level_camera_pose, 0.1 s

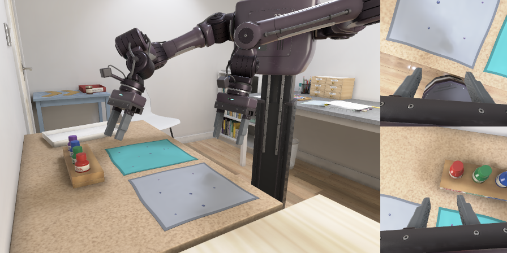R -211 209 684, -33 87 -35, -72 0 69, 45. L 109 225 709, -20 97 -15, -69 -3 72, 74. Base. Camera 335, 0 27 96, 100 0 0
R447552421467587465428500569045 L527556427480597485431497572074 B500500500

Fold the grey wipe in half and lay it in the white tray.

R457552414465588467433501574047 L529555425474595482436497577068
